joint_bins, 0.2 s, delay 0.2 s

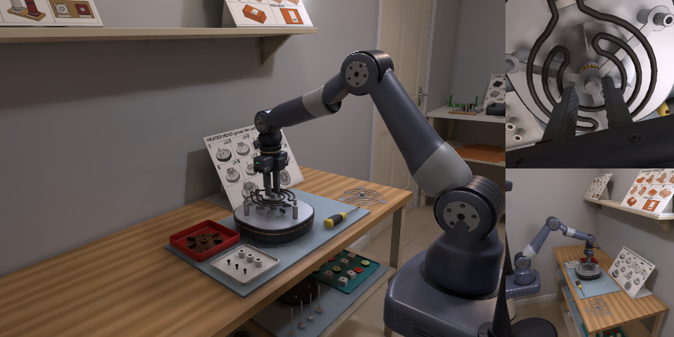R joints -1 46 63 0 71 2, 607 8 141, -1 0 -100, -1 -100 0, 28. Torso joints 539. Base. Camera -108 803 571, 67 -67 -31, -72 -69 -5

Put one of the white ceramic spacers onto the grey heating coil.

116 119 142 128 122 140 70 128 128 128 128
